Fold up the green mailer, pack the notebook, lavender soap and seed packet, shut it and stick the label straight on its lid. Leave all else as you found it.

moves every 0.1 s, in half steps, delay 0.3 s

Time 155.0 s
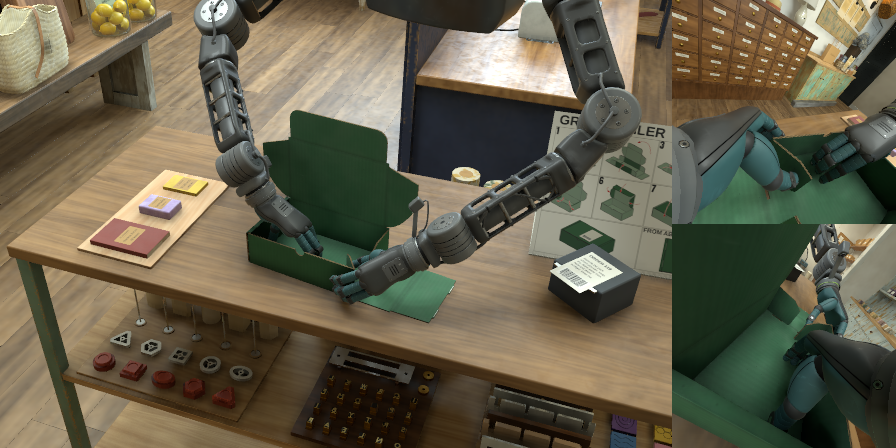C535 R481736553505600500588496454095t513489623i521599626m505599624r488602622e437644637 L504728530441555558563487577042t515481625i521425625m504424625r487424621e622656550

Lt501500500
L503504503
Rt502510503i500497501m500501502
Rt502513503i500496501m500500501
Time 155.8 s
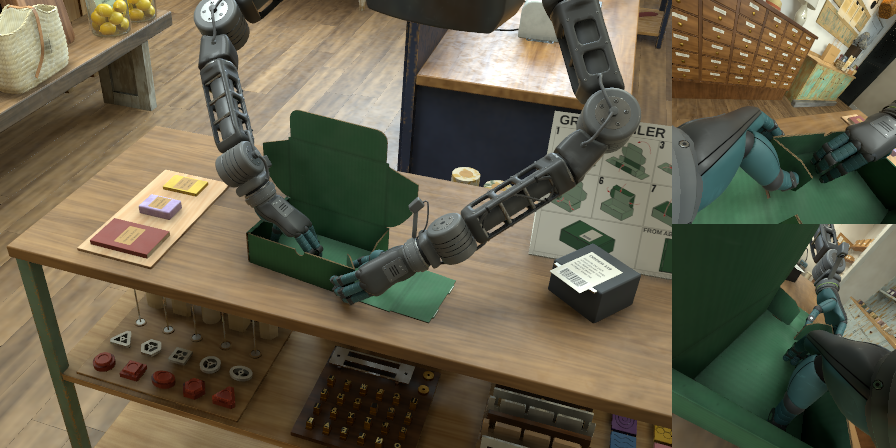C535 R481736553505600500588496453094t513490623i521598626m504599624r488602622e437644637 L504729530441555558563487577042t515482625i521425625m504424625r487424621e622656550

L496500501i500499500m500505500r500505500
Rt502505502i500501500 L494502502t500490498i500503499m500501499r500504500
Rt502506502 L494502502t502476494i500510497m500503498
L496500501t503466489i499518495m500506497
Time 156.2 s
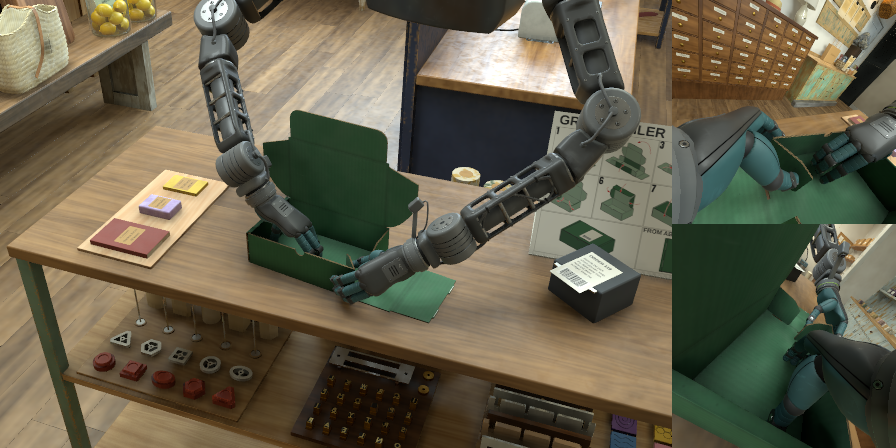C535 R481736553505600500588496453094t513490623i521599626m505599624r488602622e437644637 L504729530441556558563487577040t515482625i521428625m504427626r487428622e622656550

Rt502505501 L497500500t503473491i499516496m500507498r501505499
L497500500t501484495i499519495m501509498
L497500503t500493499i500520494m501509499r500504499
L494500502t500492497i500520493m500508498r500503500
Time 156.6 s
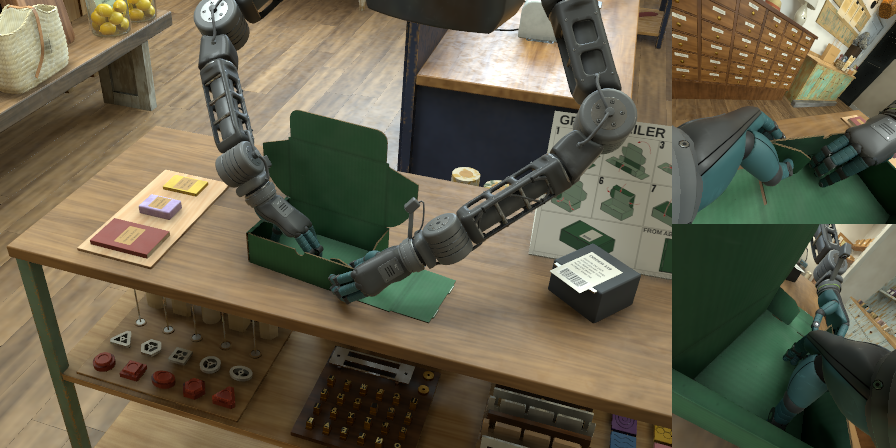C535 R480736553505600500588496453094t513490623i521599626m505599624r488602622e437644637 L502729530441556558563487577010t517458619i520434624m504432623r487431621e620657550

Rm499502501 L493502504t500488495i500519493m500508498
Rt502506502i500502499 L492502507t501485494r500502500
L491500505m500505499r500503499
Rt502506502 L490500506t501482493m500505499
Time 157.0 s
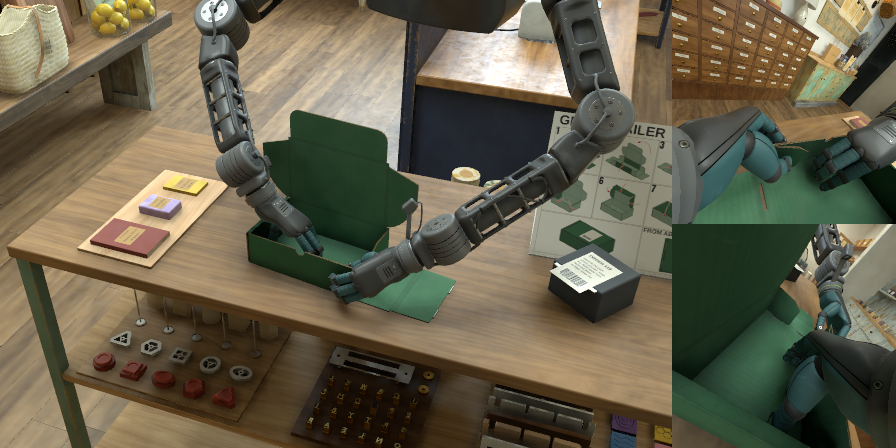C535 R481736553505600500588496454095t513488623i521599626m505598624r488602622e437644637 L501729529441556558563487577004t516458620i520440623m504438623r488436621e619657549

L488500508t502481492i500516494m500505499
Rt502506502
L491500508t502480492i499517494m501506498
hold
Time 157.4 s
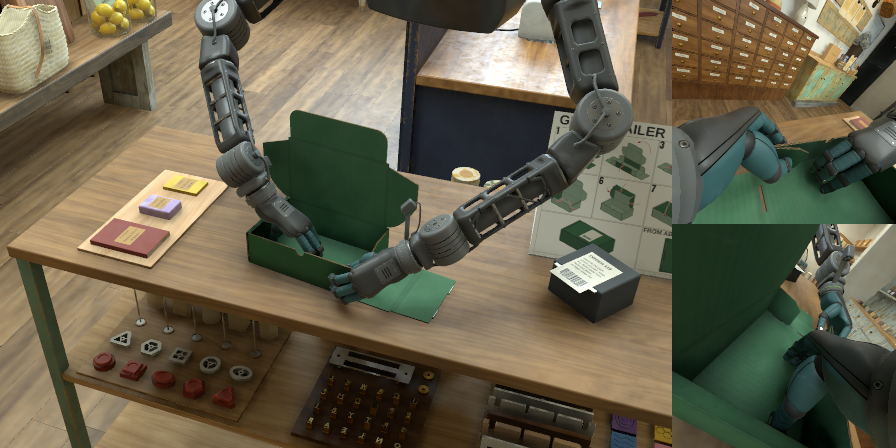C535 R481736553505600500588496454096t513487623i521600625m504598624r488602622e437644637 L501729529441556558563487577004t515459621i520441623m504440623r488439620e618657549

Lt502479491i499518493m500507497
hold
hold
hold
L495502512t502486494i500512495m501505498
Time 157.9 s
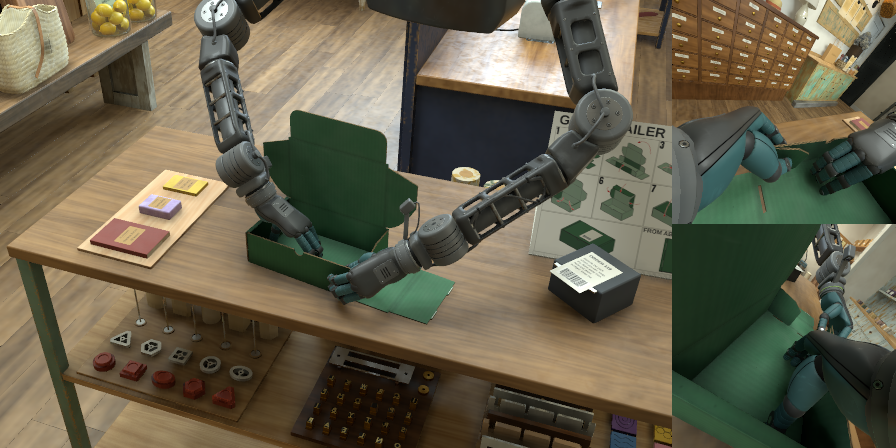C535 R481736553505600500588496453096t513487623i521601625m504597624r488602622e437644637 L500728528441556558563487577004t515459622i520442624m504440624r488439620e618657549

L498502513t500497499i500503499m500501500
L499502514t500502500i500499500m500498500r500498500
L502502514t500504500i500497500m500497500r500496500
L505504514t500508501i500494500m500493500r500493500
L508504512t500520502i500485500m500488500r500488501
L506504510502502499500t501522502i500484500m500485501
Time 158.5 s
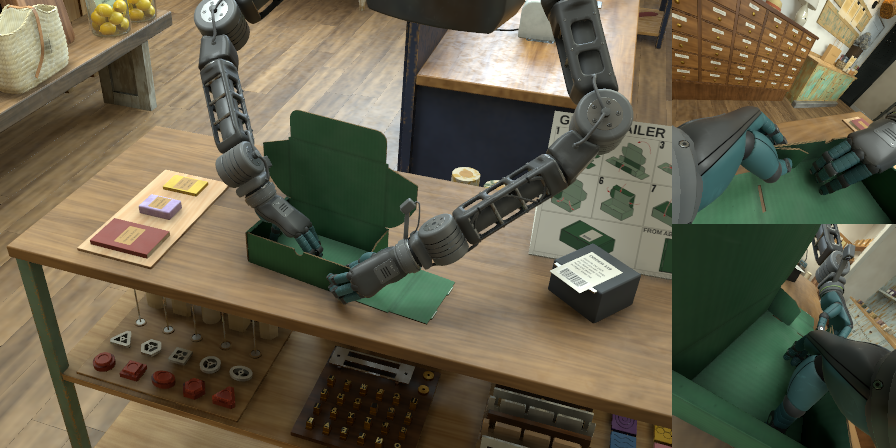C535 R481736553505600500588496453096t513488623i521601625m504597624r488602622e437644637 L500728529440556558563487577007t515461622i520439625m504439624r488438620e618657549

L508504506t501521501i500487500r500493501
L508502503500502500500t501507501i500498501m500497501r500497501
L510502505t500499500
L510500505t500495500i500504500m500503500e505494496
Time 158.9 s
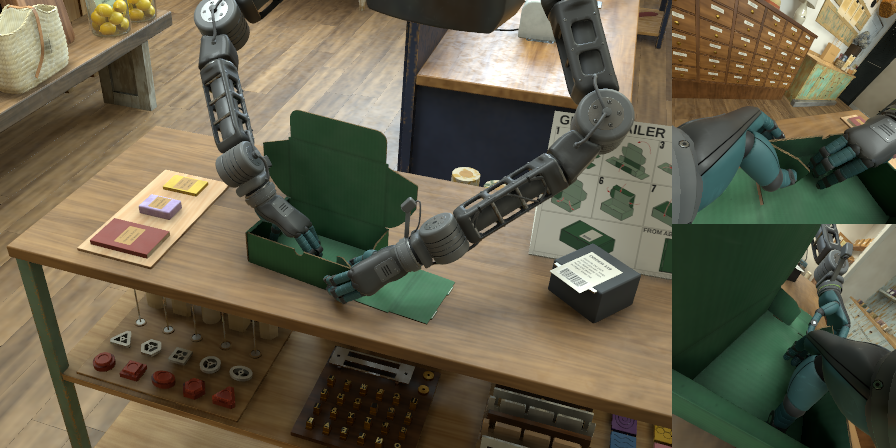C535 R481736553505600500588496453096t513488623i521601625m504598624r488602622e437644637 L501729530441555559563486576042t515481624i520424625m504425625r488427621e619657549

L508500503t500496500
L510502502
L514504504t500498500
L523502496t500499500r500503500
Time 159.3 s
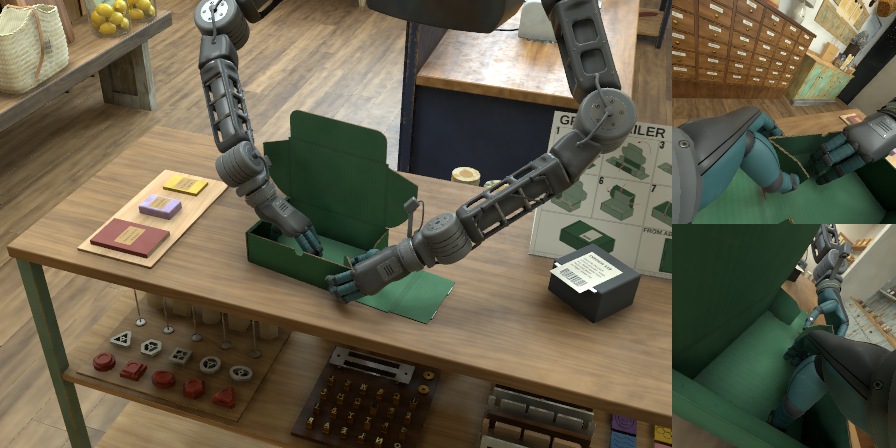C535 R481736553505600500588496453096t513488623i521601625m504598624r488602622e437644637 L502728531441555559564487576044t515484624i520425625m504424625r488425622e620656549

L533500489t500495500i500503500m500502500r500505500
L547498480t500491499i500506499m500504499r500502500
L556498475t501489498i500507499r500502499
L566496469t500495499i500505499r500502499
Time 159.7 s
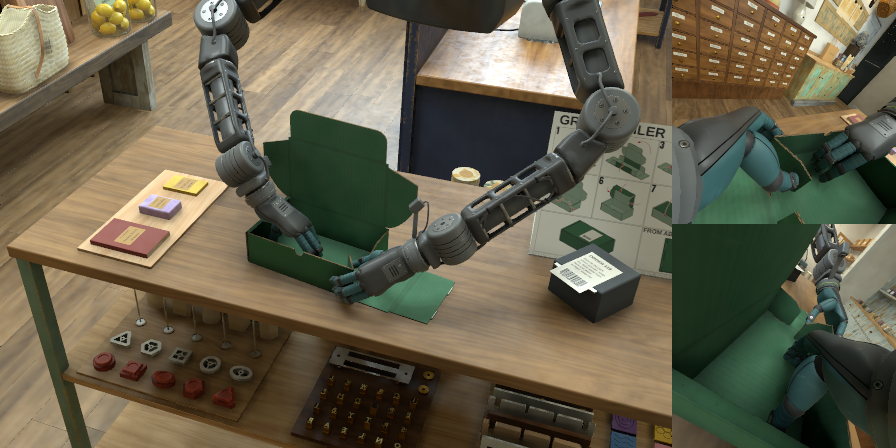C535 R480736553505600500588496453096t513488623i521601625m504598624r488602622e437644637 L505728530441555559564487576043t515482624i521424625m504424625r488425622e622656550

L566494469t500507501i500499500m500499500r500497500
L543494479
hold
Lr500499500
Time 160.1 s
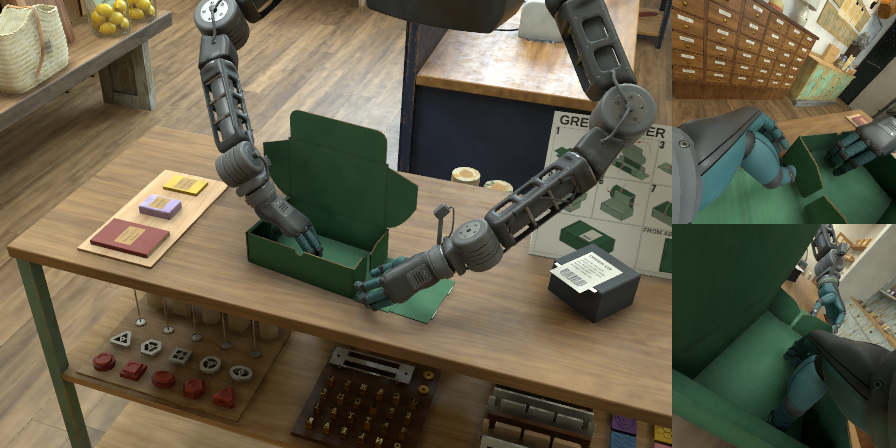C535 R481736553505600500588496453096t513488623i521601625m504598624r488602622e437644637 L517727523441555559564487576029t516473623i521430624m504427624r488428621e629655552

hold
L503502503
Lt500503501i500495502m500504499r500501500
Lt499513501i498485502m501519488r500514494
Lt500523500i496476500m502527471r501532475
Lt500526498i495477497m502526456r502534455
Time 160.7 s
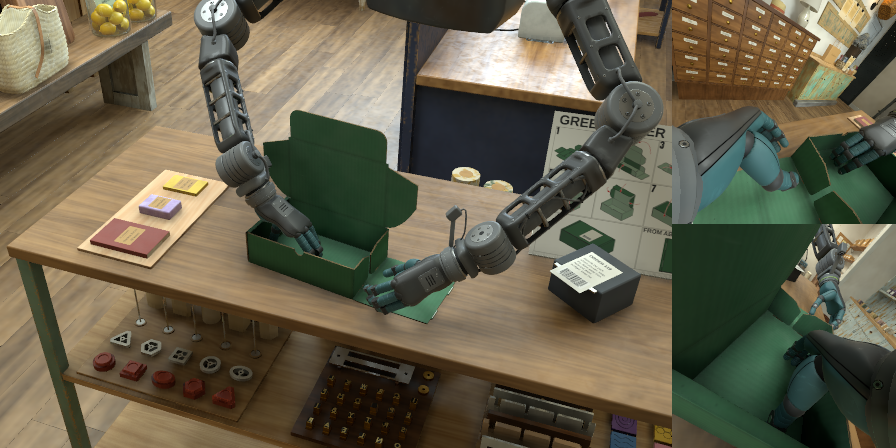C535 R481736553505600500588496453096t513488623i521601625m504598624r488602622e437644637 L520727521441555559564487576041t515481624i521425625m504425625r488424622e631654552

Lt500520498i496483497r501520457
Lt500510498r501506473
Lm500501494r501501489
Lm500499495r501500494
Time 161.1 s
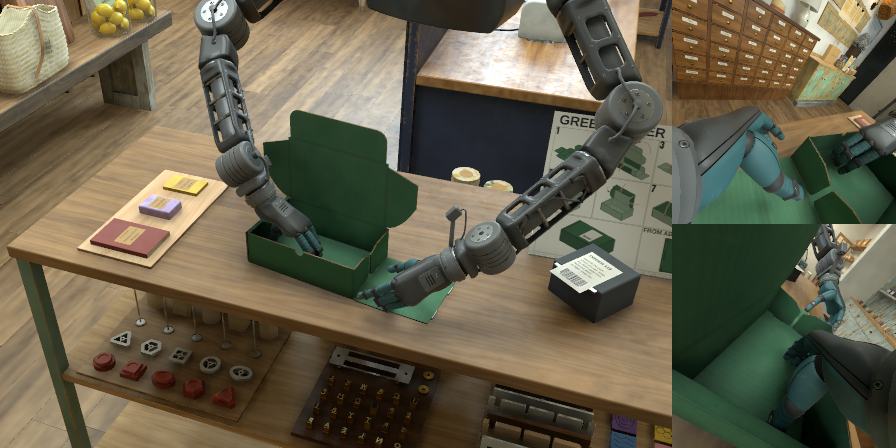C535 R481736553505600500588496453096t513488623i521601625m504598624r488602622e437644637 L520727521441555559564487576059t515502625i517402626m505453596r489455598e631654552

Lr500499495
hold
hold
hold
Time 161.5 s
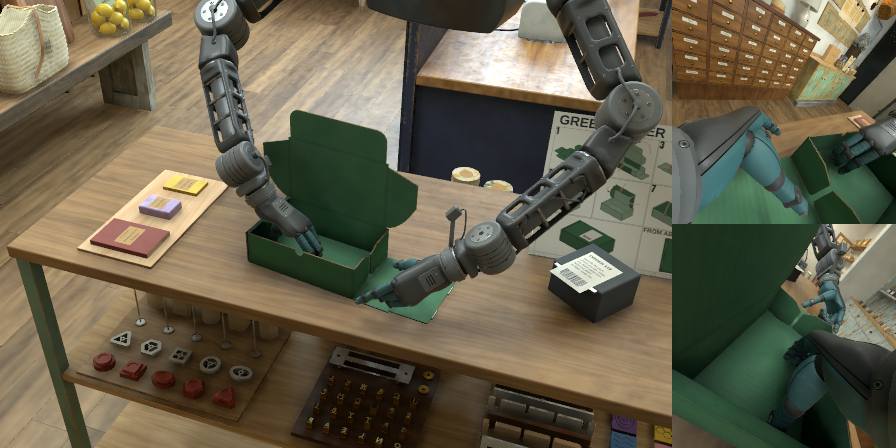C535 R481736553505600500588496453096t513488623i521601625m504598624r488602622e437644637 L520727521441555559564487576071t515512623i515394623m506457577r490461569e631654552

L518494505489512502500t500485502i500516501e510492499
L533486508479524503500t500484501i500518498
L542484508473530502500t500486499i500516495
L539484511473530502500t500492494i501514483
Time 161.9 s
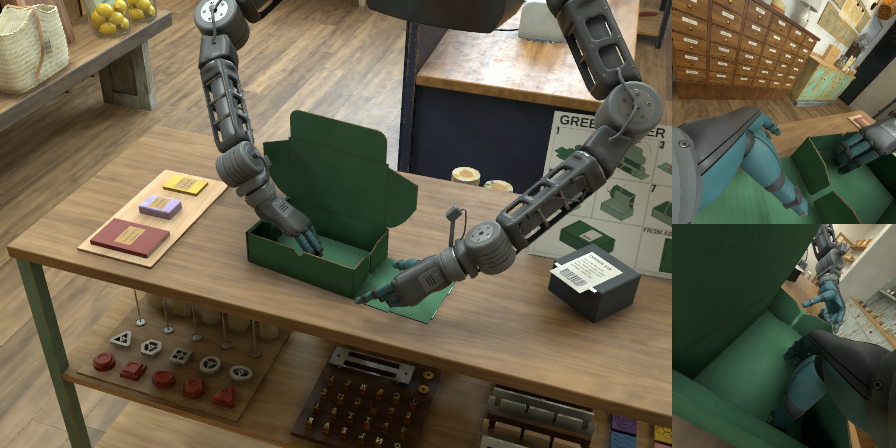C535 R481736553505600500588496453096t513488623i521601625m504598624r488602622e437644637 L520727522442556559565488575071t515512623i515395624m506456574r490460566e631654552

L538482510473530502500t500490487i500507489
L538482510476530503500t501490484i500503492
L538484510476528503500t501492492i500502498
L538484510474528504500t500493502i502510495m500500498r500500498
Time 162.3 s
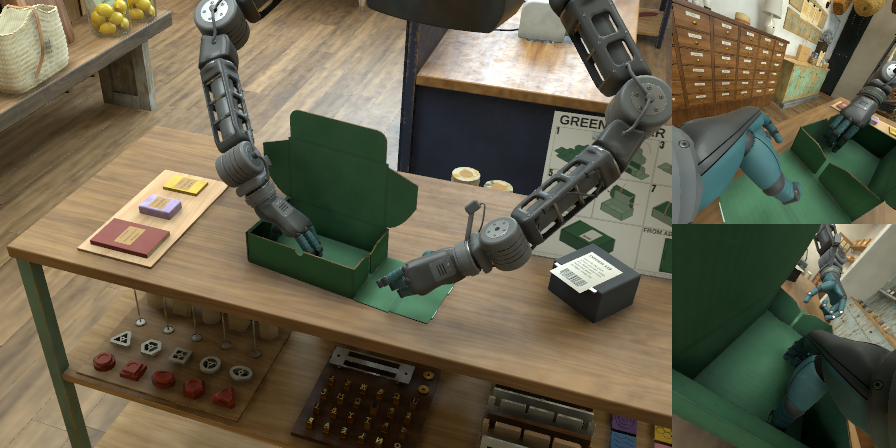C535 R481736553505600500588496453096t513488623i521601625m504598624r488602622e437644637 L528723523453566558580503561041t515493621i516420614m506456574r490460566e636652553

L536488508473530502500t500499497i501501497m500501500r501500500
L532494509474530501500t499497498i500502500m500500499r500500499
L528500508476528503500t500503495i499495501m500500501r500500501
L525504507474528504500t500502498
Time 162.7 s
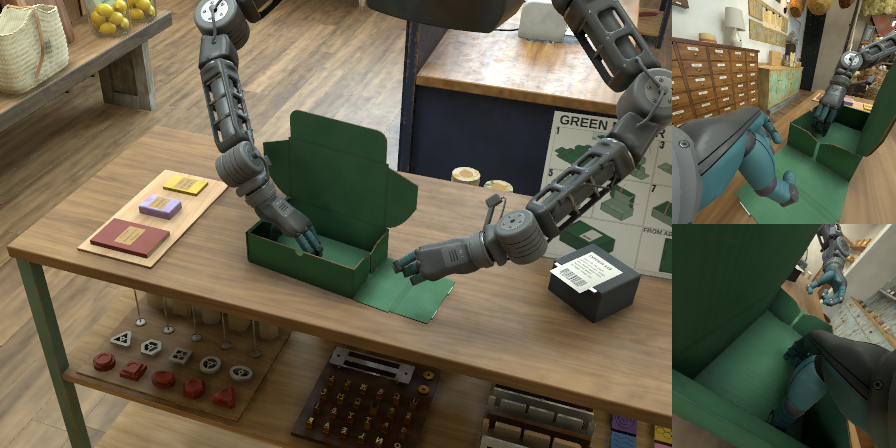C535 R481736553505600500588496453096t513488623i521601625m504598624r488602622e437644637 L537720524463576553590516540027t516483613i517426608m506456573r490460565e641649554

L519510507474530504500e498496494
L517516504474530501500
L513520502474528501500
L511526504476528503500
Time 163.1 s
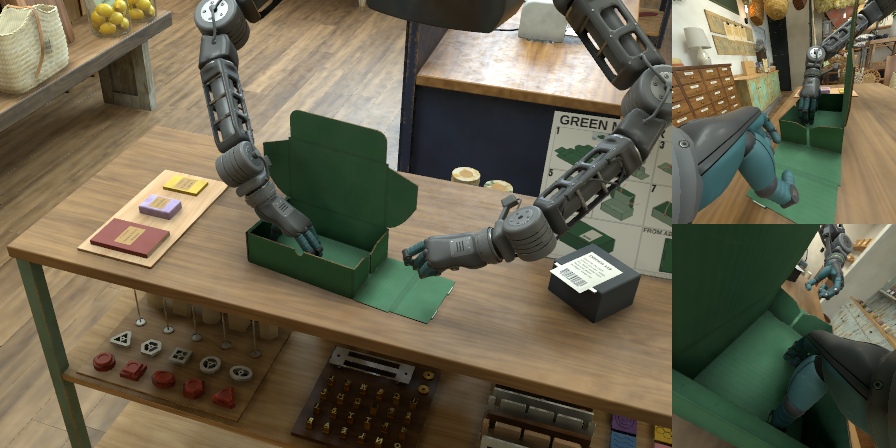C535 R481736553505600500588496453096t513488623i521601625m504598624r488602622e437644637 L542720525472585544596524516030t516484608i516422608m506456574r490460566e643647554

L510528505474530504500
L510528502473530502500
L510528502473528502500
L510528502474528501500
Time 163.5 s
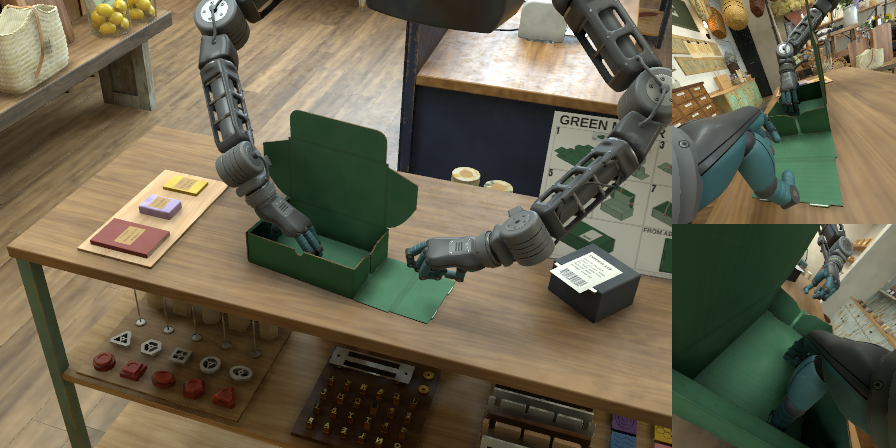C535 R481736553505600500588496453096t513488623i521601625m504598624r488602622e437644637 L545725525478592532596527490030t516484607i516422608m506456574r490460566e641648553

L510528502474528501500
L508526503476528503500
L508518503486518502500
hold
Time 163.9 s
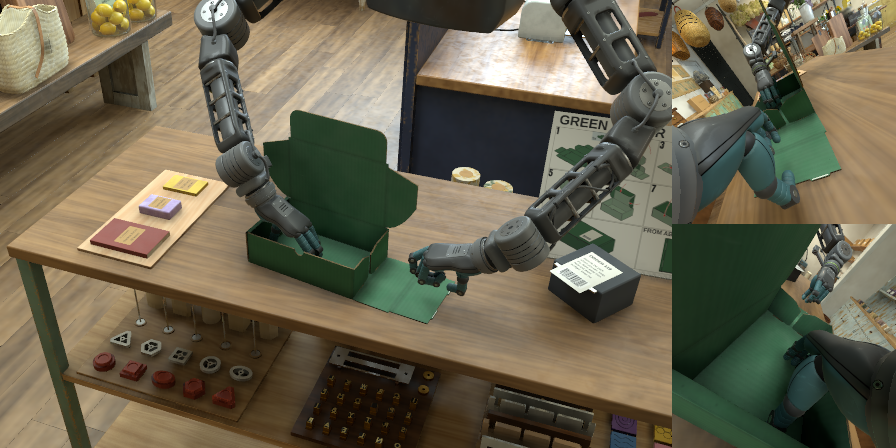C535 R481736553505600500588496453096t513488623i521601625m504598624r488602622e437644637 L546731524481597518590524464030t516484607i516422608m506456574r490460566e639650553

L504500502499500498500
hold
hold
hold
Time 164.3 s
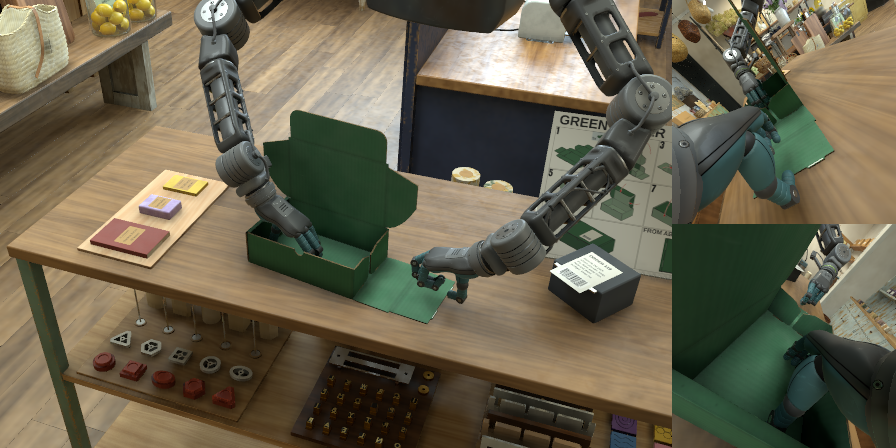C535 R481736553505600500588496453096t513488623i521601625m504598624r488602622e437644637 L547734524481598511585522453030t516484607i516422608m506456574r490460566e637651553

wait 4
L504516499
L506528498
L503528500
L503520503
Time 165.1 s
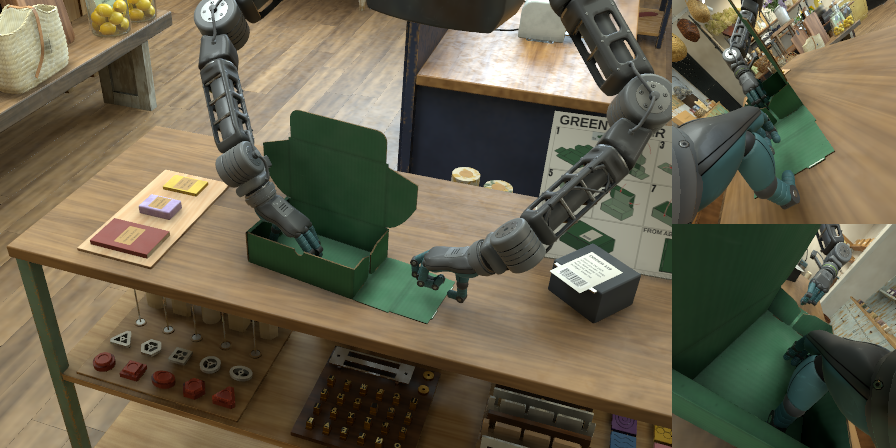C535 R481736553505600500588496453096t513488623i521601625m504598624r488602622e437644637 L547734524481598511585521453030t516484607i516422608m506456574r490460566e637651553

L503512503
hold
L502508506
Lt499502500
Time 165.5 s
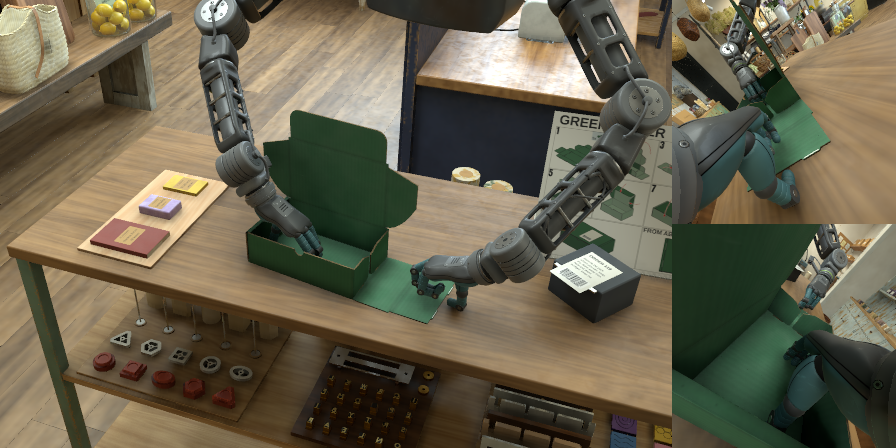C535 R481736553505600500588496453096t513488623i521601625m504598624r488602622e437644637 L547739523481598511586521453030t517484607i516422608m506456574r490460566e635653554

Lt498502500
L501508507
L498508507
L492508509
L485508513
